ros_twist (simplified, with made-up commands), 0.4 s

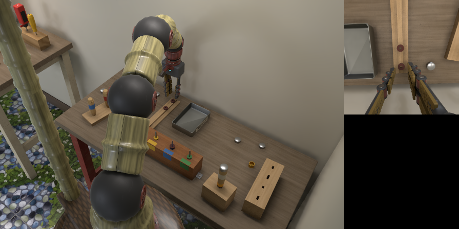R 605 472 871, 0 0 -100, -26 97 0, 32. Camera -124 -368 1871, 46 53 -72, 76 -65 1

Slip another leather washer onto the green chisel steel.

twist: {linear: {x: 0.001, y: -0.003, z: -0.076}, angular: {x: 0.00, y: 0.00, z: 0.00}}
gripper: {position: 0.032}
